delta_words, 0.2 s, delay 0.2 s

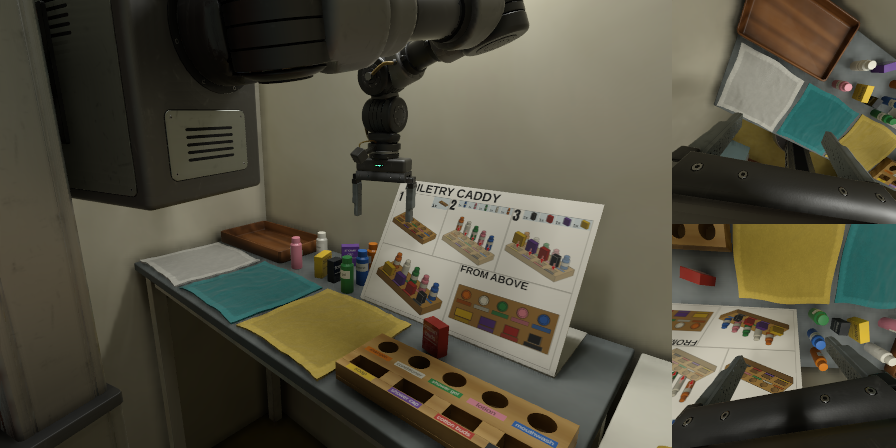R 101 212 860, 0 100 0, -87 0 49, 110. L -309 106 1092, 0 100 0, 87 0 -49, 110. Camera 1219, 0 27 96, 100 1 0

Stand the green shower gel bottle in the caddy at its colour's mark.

R left 29 down 29 away 15 tipaway 7 ccw 8 tipright 2 close 57 L right 0
